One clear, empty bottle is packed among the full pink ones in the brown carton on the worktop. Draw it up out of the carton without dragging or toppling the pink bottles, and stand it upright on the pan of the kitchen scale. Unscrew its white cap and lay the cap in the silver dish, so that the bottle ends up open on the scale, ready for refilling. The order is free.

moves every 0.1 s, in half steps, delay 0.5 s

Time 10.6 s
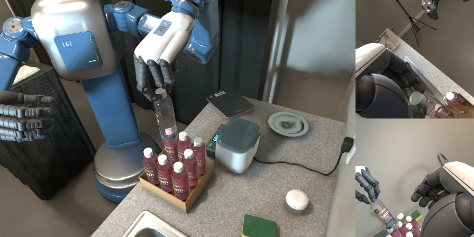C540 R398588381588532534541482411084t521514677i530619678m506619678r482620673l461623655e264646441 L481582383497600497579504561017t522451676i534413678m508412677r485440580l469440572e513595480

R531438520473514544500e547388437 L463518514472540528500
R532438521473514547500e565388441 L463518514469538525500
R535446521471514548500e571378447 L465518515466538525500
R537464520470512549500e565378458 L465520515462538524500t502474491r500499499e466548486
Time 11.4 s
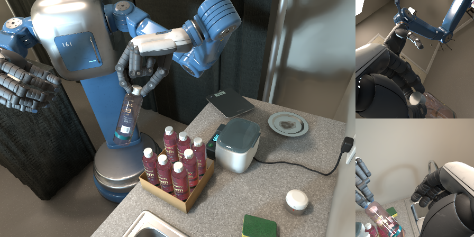C540 R408571385571569514538478410084t521514677i530619678m506619678r482620673l461623655e274615422 L465582387452584477587548491017t522451676i534413678m508412677r485440580l469440572e508611479

R496560499479510541500 L452522514456522524500
R497562497487506527500 L452524514462516524500
R499562496493502513500 L452522514469512520500
R501556493497500506500e499536501 L453518512480508514500
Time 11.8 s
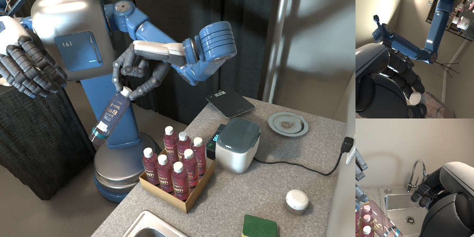C540 R414570386542590492538474411084t522514677i530619678m506619678r482620673l461623655e286592415 L457585389431565468572552454017t522451676i534413678m508412677r486439579l469440572e504620479

R504552493 L458512511490504507500
R509550494 L477508508497502503500
R511546494 L491500506
R511542494
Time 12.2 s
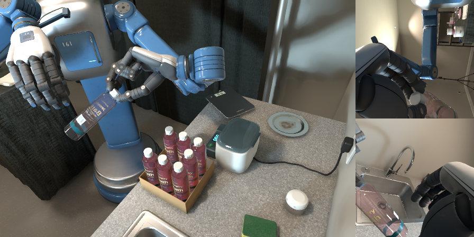C540 R412583385514596475538472412084t521514677i530619678m506619678r482620673l461623655e291585414 L448589392417541462554543428017t522451676i534413678m508412677r486439579l469440572e496633479

R509536497
R503518500
hold
hold
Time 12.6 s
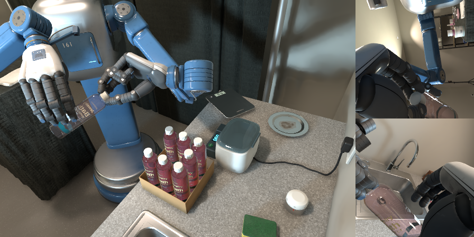C540 R413595382512596474539472412084t521514677i530619678m506619678r482620673l461623655e291591415 L440591394413531461549539422017t522451676i534413678m508412677r486439579l469440572e491641480

hold
hold
R499500501i500499500l500499500
R503510500t500504500i500496500m500496500r500496500l500496500
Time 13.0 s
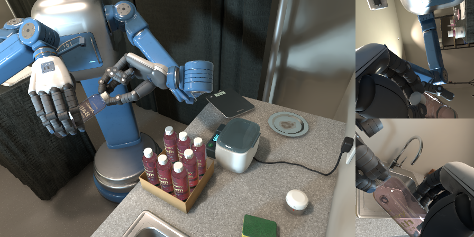C540 R416602381512596474539472412084t521514677i530619678m506619678r482620673l461623655e291594415 L440592394413531462549540422017t522451676i534413678m508412677r486439579l469440572e491641480

R507524499t500505500i500495500m500495500r500495500l500495500e508524503
R511534497i500495500m500495500r500495500l500495500
R514538497t500504500i500495500m500495500r500495500l500495500
R514538497t500504500i500495500m500495500r500495500l500495500
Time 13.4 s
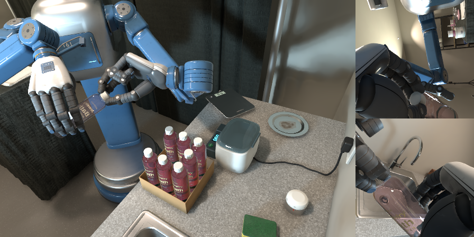C540 R415602381512596474539472412084t521514677i530619678m506619678r482620673l461623655e291594415 L440592394413531462549540422017t522451676i534413678m508412677r486439579l469440572e491641479

R511532497t500504500i500495500m500495500r500495500l500495500
R509524497t500504500i500495500m500495500r500495500l500495500
R504516499t500504500i500495500m500495500r500495500l500495500
Rt500504500i500496500m500495500r500495500l500495500
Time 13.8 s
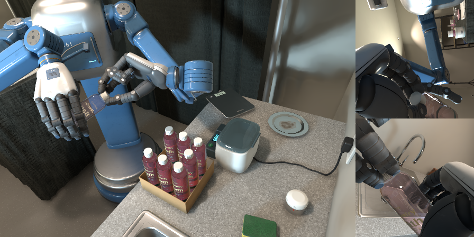C540 R418608380512596475539472412074t522518677i530614678m506614678r482615673l461617655e292598415 L440592394413531462549540422017t522451676i534413678m508412677r486439579l469440572e491640480

Rt499504500i500496500m500495500r500495500l500495500
Rt499504500i500496500m500495500r500495500l500495500
R497498503t500505500i500496500m500495500r500495500l500495500
Rt500505500i500496500m500495500r500495500l500495500 Lt501475491i497516495m500514494
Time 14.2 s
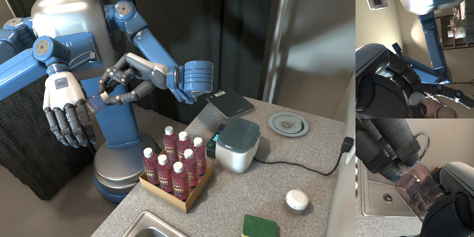C540 R421615380512596475539472412063t522523677i530607678m506608678r482608673l461610655e294601416 L440592394413531462549540422017t522451676i534413678m508412677r486439579l469440572e491641480

Rt500505500i500496500m500495500r500495500l500495500
Rt500505500i500496500m500495500r500495500l500495500
Rt500505500i500496500m500495500r500495500l500495500
Rt500505500i500496500m500495500r500495500l500495500
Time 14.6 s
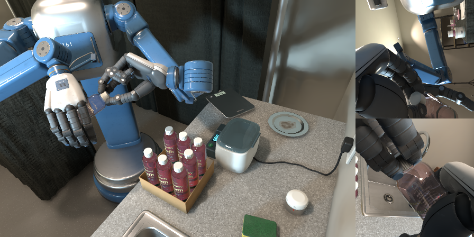C540 R421615379512596474539472412053t521528677i530602678m506601678r482602673l461604655e294601416 L440592394413531462549540422017t522451676i534413678m508412677r486439579l469440572e491641480

Rt500505500i500496500m500495500r500495500l500495500
Rt500505500i500496500m500495500r500495500l500495500
Rt500506500i500496500m500495500r500495500l500495500 Lt503475492i497514495m500513494
Rt500506500i500496500m500495500r500495500l500495500
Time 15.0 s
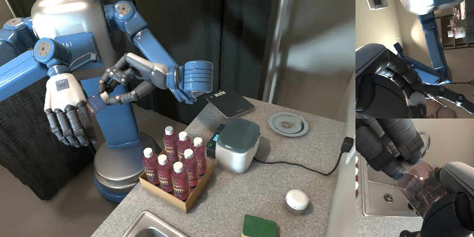C540 R421615379512596474539472412041t521534677i530597678m506595678r483596673l461597655e294602416 L440592394413531462549540422017t521451676i534413678m509412677r486439579l469440572e491641480

Rt500505500i500496500m500495500r500495500l500495500
Rt500501500i500496500m500495500r500495500l500495500
Ri500496500m500495500r500495500l501495500
Ri500495500m500495500r500495500l501495500
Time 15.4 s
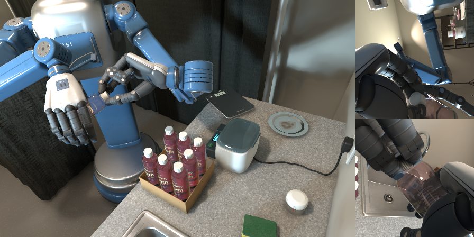C540 R421615379512596474539472412030t522540677i530592678m506589678r483589673l461591655e294602416 L440592394413531462549540422017t521451676i534413678m509412677r486439579l469440572e491641480

Ri500495500m500495500r500495500l500495500 L497496503501500501500t503476492m499512495
Ri500495500m500495500r500495500l500495500 L497496503511496506500
Ri500495500m500495500r500495500l500496500 L497496503523492511500
Ri500495500 L499496501535488516500e503522523
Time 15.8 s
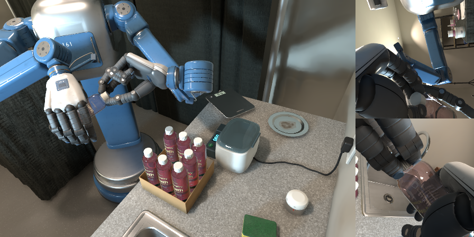C540 R421615379512596474539472412019t522544677i529587678m506583678r483583673l460585655e294602416 L440592394413531461549540422018t521452676i534414678m509413677r486439579l469440572e491641480

Ri500495500 L497496500541486519500
Ri500495500 L497498500547482521500
Rt500509498i500497499m500498499 L499498501551480526500
Rt501521495i500492497m500495498 L499498501556478529500e508546557
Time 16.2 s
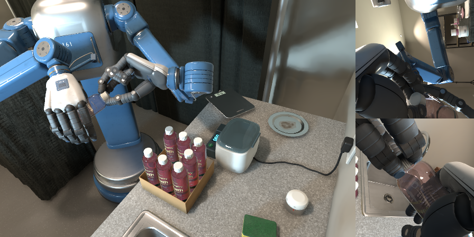C540 R421615379512596474539472412014t522544677i529581678m506576678r482577673l461578655e294602416 L440591394413531462549545426017t521452676i534414678m508413677r486439579l469440572e491641480

Rt503530490i499488494m500492496r500496500l500496500 L500498503559476531500
Rt503524491i499487494m500493496 L500500506565474532500
Rt502519493i499485493m500494497l501498499 L499500507571472534500t506476492
Rt502517494l502497499 L499500507573470537500t510476492i498512496m500514494e540524601
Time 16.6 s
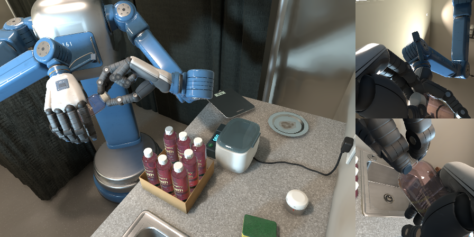C540 R421615379512596474539472412009t522544677i530575678m506574678r483574673l461577655e294601416 L440591393413532462549572450017t521452676i534414678m508413677r486439579l469440572e492647486

Rm501496499 L497500508573470537500
Ri498485494m501496499l500499500 L499498510566472533500
Rl500498499 L497496508555476527500t512476492i498510496
Rm500495498 L496496507545480523500e573440563
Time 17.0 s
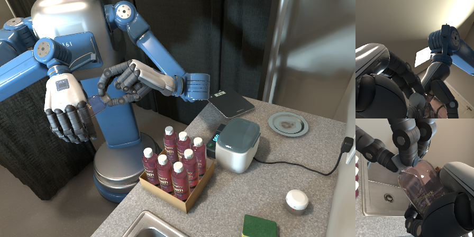C540 R421615379512596475539472412000t522559673i530572676m506568675r482571673l460575656e294601416 L440592393413533463536593497017t515452676i533415677m509411678r486439579l469440572e495656500

Rt502518494i497485494 L496496504542482520500t516476492i497509497e580416556
Rl500499500 L497496506539482517500
Ri498484493 L497496506532486513500t518475492m499515494
Rt503520493 L497496506523490509500
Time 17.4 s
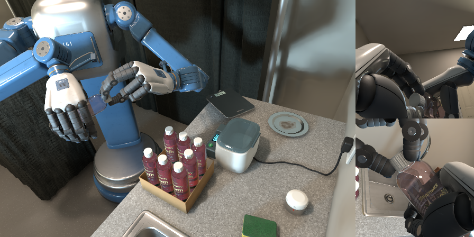C540 R421615380512596475540472413000t522558674i531572676m506567676r483570673l462574655e293601416 L440592394413531463511587549017t514452676i534417677m509411678r486439579l469440572e507656520

Rm501496498 L496496504517494506500t510475491i498513495
L496496504514494506500t503475492i498515495m499511495
Rl499497499 L496496504514494506500
L496496507513494504500t500475491i497516494
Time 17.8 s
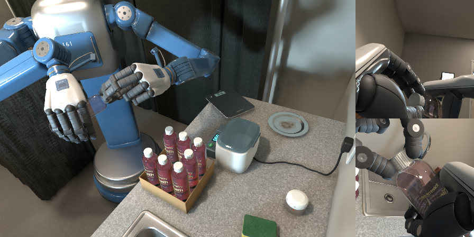C540 R421615380512596475540472413000t521557674i528571677m506566676r483570673l462574655e293601416 L440591394413531462493569572017t516452676i533415677m509411678r486439579l469440572e523640532

L496496507514494503500e521438502
Rt503520493 L494496506516494504500
L496496504514494506500e518434502
L496496504514494506500e514442500
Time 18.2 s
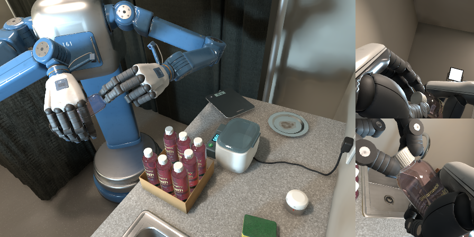C540 R421615380513596474540471413000t522557674i530571677m507566676r483570673l462575655e293602416 L440592394413530462486559580017t527452676i534413678m508415677r486439579l469440572e531625536

L497496506516494504500t500475491e511450500
L496496507514496503500
L496494504516496504500
L496496504524492510500
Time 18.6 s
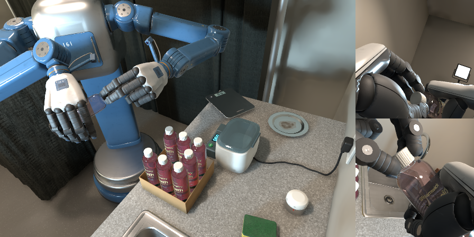C540 R421615380513596474540471413000t522557674i530571677m507566676r483570673l461574655e292602416 L440592394413530462480549585017t525452676i534413678m508414677r486439579l469440572e537612538

Rt503519493 L496496504537486514500
L496494504542482517500
L496494504544482519500
L494494503554482523500t500474491m500513494
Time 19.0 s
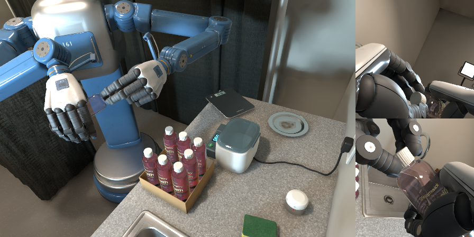C540 R421615380513596474540471413000t522557674i530571677m507566676r483570673l462574655e293602416 L440592395413530462475540589017t524451676i534413678m508413677r486439579l469440572e539602539

L496494501571476529500
L496494501585472534500e489480426
L496494501592470536500
L496494501595470539500
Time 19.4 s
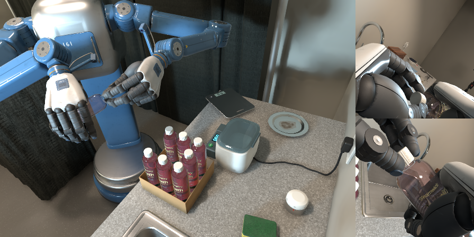C540 R421615380512596474540471413000t522557674i530571677m507566676r483570673l462574655e293602416 L440591395413530461463512592017t524451676i534413678m508413677r486439579l469440572e538606538

L496494501597470539500
L497494503596470537500
Rt503519494 L497494503592472536500t500475491i497516495m500512495
Rl499497499 L496496501580476533500e465474419
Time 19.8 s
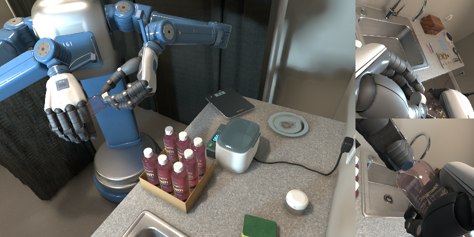C540 R421615380512596474540471413000t522557674i530571677m507566676r483570673l461574655e293602416 L440591394413529461451455575017t523451676i534413678m508413677r486439579l469440572e537604529

L496496501565482526500
L496496504545488517500
L496496504523496509500
Lt499476491i497515495m500511495
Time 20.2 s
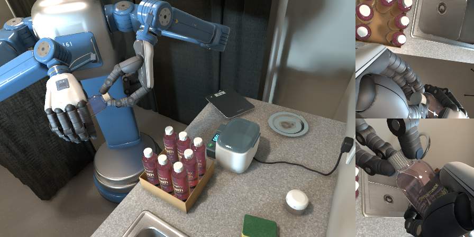C540 R421615380512596474540471413000t522557674i530571677m507566676r483570673l461574655e293602416 L441591394413529460462409515017t523452676i534413678m508413677r486439579l469440572e532599510

hold
hold
L499498504t499485495i499509497m500507497
Lt500497500i500502500m500501500
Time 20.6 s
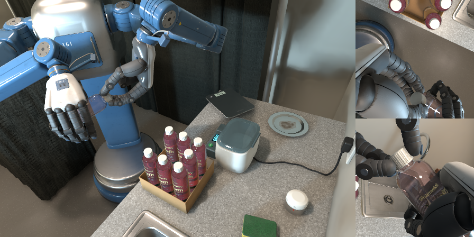C540 R421615380512596473540471413000t522557675i530571677m507566676r483570673l461573654e293602416 L441591394413531461480406471017t523452677i534413678m509414677r486439579l469440572e527595499

Lt500501500i500499500m500499500
hold
Li499499500m500499500
Lt499500500m500499500
Lt499503500i500497500m500496500
L497498503496500499500t498509499i500492499m500492500r500501502l500500503
Rt503518494l501497499 L497498503479506490500t498513499i500488499m500489500r500503509l501503507
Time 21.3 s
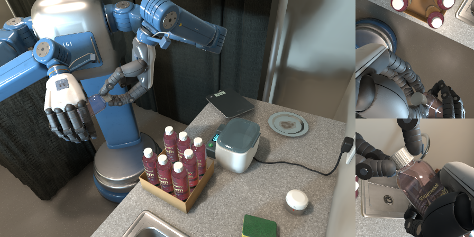C540 R421615380513596473540470413000t522557675i530571677m507566676r483570673l461573654e293602416 L441591394413531462480407470020t524454677i534412678m509413677r486439579l469440572e526595498

L497498503459514481500t498509500i500492500m500492501r500502507l502505507
L496496504437522473500t499504500i500498500l501502505
L496496504420528464500r500502505l500500504
L497498506410530460500t500499500l500499504
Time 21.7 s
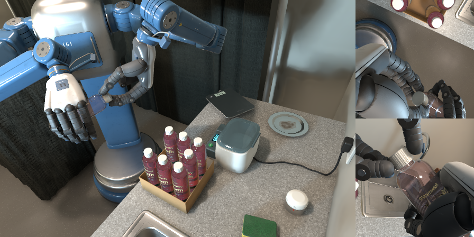C540 R421615379512596474539471413000t522557675i530571677m507566676r483570673l461573654e293602416 L441591394413531462480407471024t524456677i534409678m509411677r486439579l469440572e526595498

L497496506407532460500r500502504l500500502
L497498506407532460500r500500503l501500502e528528594
L499498504407530460500r500499502l501501501
L499500507407530463500r500499502
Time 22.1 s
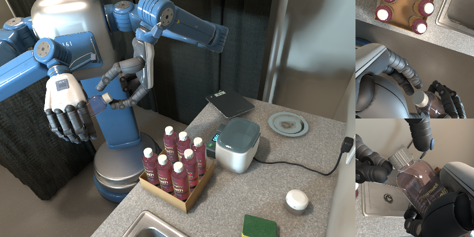C540 R421615379512596474539472412000t522557675i530571677m507566676r483570673l461572654e293601416 L440591394413531462467406499046t521467676i534399678m509401678r486442587l470444579e529596504

L499500507411528464500l500501501
L500498506425522470500
L499498504442518478500
L497500503452516483500e504498518
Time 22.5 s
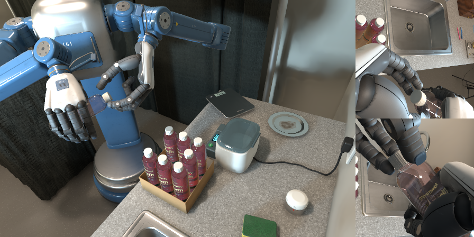C540 R421615380512596474539472412000t522557675i530571677m507566676r483570673l461572654e293601416 L440591394413532463451440563044t521466676i534401678m509400678r486444592l469444583e535602521

L496500501456514484500e507476510
L497498503465512487500
L500498503476508493500
L500498503484504496500
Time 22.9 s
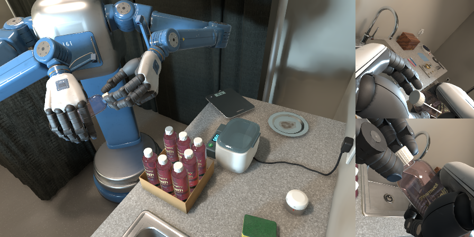C540 R421615379512596474539472412000t522557675i530571677m507566676r483570673l461572654e293601416 L440591395413533462461502592044t521466676i534401678m509400678r486443594l470445584e538606536

L497498503487502496500e497512494
L496498501487504496500
L494500500489504494500
L494496500486504494500e486558489
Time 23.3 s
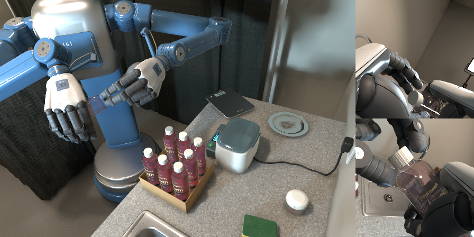C540 R421615379512596474539472412000t522557675i530571677m507566676r483570673l461572654e293601416 L440591395413532462474534590044t521466676i534401678m509400678r486443594l469445585e539601539

L493496501486504494500
L494498503486506494500e479570487
L494496503487506496500
Rt502518494l501498499 L496496501487504496500
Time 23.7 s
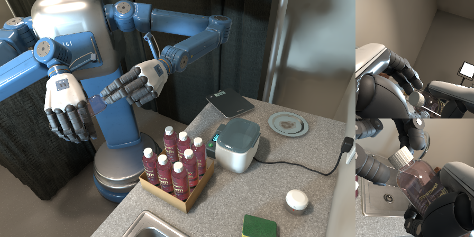C540 R421615380512596474539472412000t522557675i530571677m507566676r483570673l461572654e293601416 L441591395413531462478545587044t521466676i534401678m509400678r486443594l469445585e539602540

L496498501486504494500
L497498503486504494500e472564483
L497498503487506496500
L497496500482508493500e465566476
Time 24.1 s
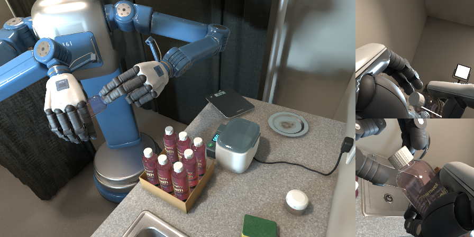C540 R421615379512596474539472412000t522557675i530571677m507566676r483570673l461572654e293601416 L441591395413531462483554583044t521466676i534401678m509400678r486443594l469445585e537612538

L494498500470512487500e448588464
L496498501459514481500
L497500500455516480500e417610442
L497498500451518478500
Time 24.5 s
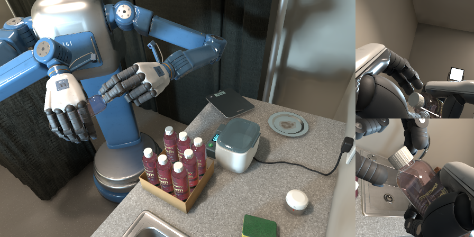C540 R421615379512596474539472412000t522557675i530571677m507566676r483570673l462572654e293601416 L441591395413531461488562578044t521466676i534401678m509400678r486443594l469445585e532624537

L494498500442524476500e410574412
L494498500434526470500
L496496499424530466500
L496496499417534461500e440484374
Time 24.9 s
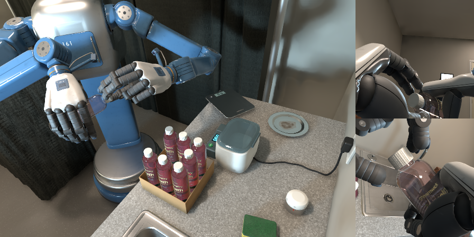C540 R421615379512596474539472412000t522557675i530571677m507566676r483570673l462572654e293601416 L441591395413532461499577564044t521466676i534401678m509400678r486443594l469445585e523640532

L493496499414534458500e470448381
L494494500415534457500
L496494501418532457500e491420397
L494494500420532459500
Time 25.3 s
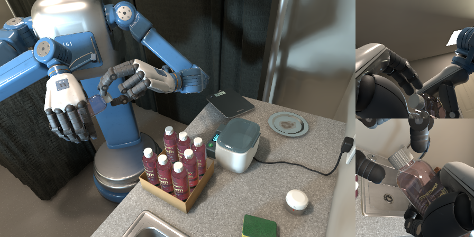C540 R421615379512596474539472412000t522557675i530571677m507566676r483570673l462572654e293601416 L441592395414531460522594525044t521466676i534401678m509400678r486443594l469445585e506656517

L496494499428528461500
L494494500444524466500
L496494501463516474500
L497494503
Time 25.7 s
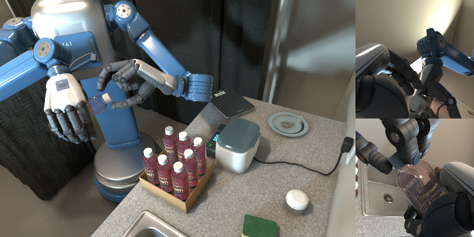C540 R421615379512596474539472412000t522557675i530571677m507566676r483570673l462572654e294601416 L441592394413529460545580461044t521466676i534401678m509400678r486443594l469445585e496651496

hold
hold
Rt502517495
R497498503500500497500 L497498500500502497500t500497500i500502500m500504500
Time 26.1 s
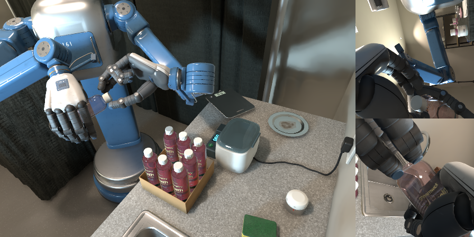C540 R421615379512596474539472412000t522557675i530571677m507566676r483570673l462572654e294601416 L441591394412528461548535419044t521466676i534401678m509400678r486443594l469445585e494639482

R500502503503500494500 L497498497500502494500t500494500i500506500m500507500e504478487
R501504504504500493500 L499496496503504492500t500491500i500509500m500510500e507470484
R503506506504500490500 L501496496504506490500t500489500i500510500m500511500e509462483
R503504506503500492500 L501498496504506490500t500490500i500511500m500506500e509464486
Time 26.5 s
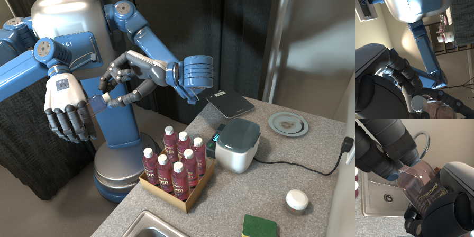C540 R421615379512596474539472412000t522557675i530571677m507566676r483570673l462572654e294601416 L441591394413530462547527416044t521466676i534401678m509400678r486443594l469445585e494636479

R501502504501500493500 L500496497504504493500t500497500i500504500m500505500e511468492
R500500503501500496500 L497498500t500503500i500504500m500501499
L496498501500500497500t501490497i499503499m499507497r500499498l501500499
Lt502478493i498509497m499512495r500500496l501499496
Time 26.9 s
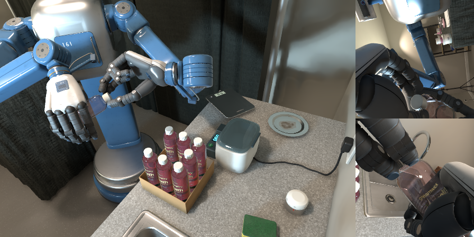C540 R422616380515596476538472412000t522556675i530571677m507566676r483570673l461572654e293603416 L441591393413534464546526415033t522461676i534406678m509407678r486443594l469445585e495633478

Lt503468489i498512495m499515493r500500496
Lt502471490r500500496l501499496
Lt502475491i498511496m500514494r500500496l501499496
L499496501510494504500t501481494i498508498m500511496r500500496
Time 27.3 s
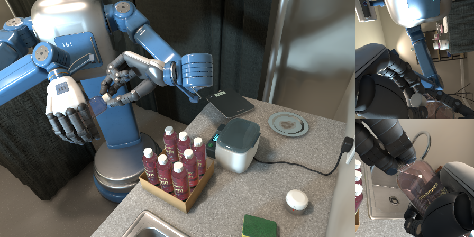C540 R423617380519596478537472411000t522557675i530571677m507566676r483570673l461572654e292606417 L442592393414539468544527414022t522456677i534413678m509412679r486443594l469445585e498627477

L499496501530486513500r500499496l500499497
L499498504551476520500t501479493i498509497r500499496l500499497
L499500504568468526500t502477492i498510496m499514494r500499496l500499497
L499500504580462533500t502473490i498512495m499515493r499499496l500499497
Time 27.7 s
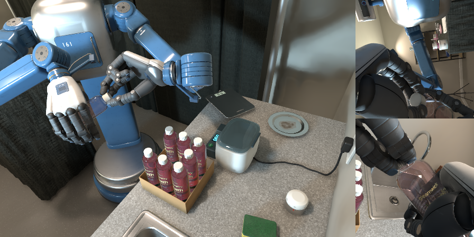C540 R423617380519596478537472411000t522557675i530571677m507566676r483570673l461572654e292606417 L442592393414539467544526414017t522453676i534415677m509413678r486443589l470444580e498627477

L500498506589458539500i498512496l500499497
L500498506592454539500t503472490r499498498e536560608
L500498506592454539500m499515494
L500498506586456539500e556516616
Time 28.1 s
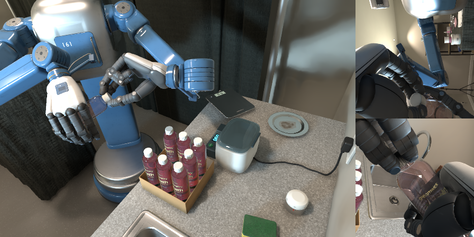C540 R423617380519596478537472411000t522557675i530571677m507566676r483570673l461572654e292606417 L442592393414540468549546426018t522453676i534415678m509413678r486442584l470442576e499632480

L500500506576460534500r500498499
L499498504569464530500
L499498504559468526500e569438578
L499498504548472520500
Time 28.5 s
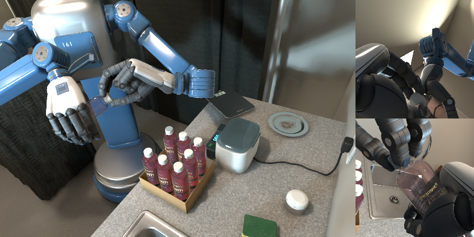C540 R423617380519596478537472411000t522557675i530571677m507566676r483570673l461572654e292606417 L442592393414541469547587485017t521453676i534415677m509413678r486441580l469441573e505644498

L499496504541478516500
L497496503538480513500
L497498503538480513500
L499498504534482512500e537402520
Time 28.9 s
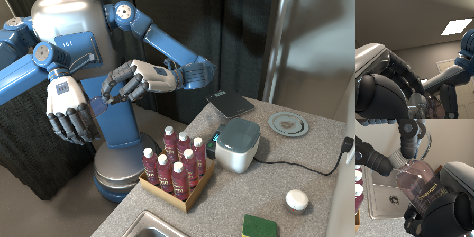C540 R423617380519596478537472411000t522557675i530571677m507566676r483570673l461572654e292605417 L442592393414540469522585548017t521453676i534416677m508413678r486439579l469441572e519641520

L499496504530484510500e527420516
L499496504528486509500e520428509
L497496503527486507500e516434504
L497496503527488507500
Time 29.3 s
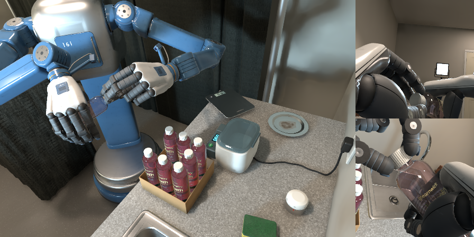C540 R423617380519596478536472411000t522557675i530571677m507566676r483570673l461572654e292606417 L442592393413539469502566575017t521453676i534416677m508413678r486439579l469441572e531623531

L497496503527488507500
L497496503527488507500
L497496503528486509500
R497498503 L497498503537482512500
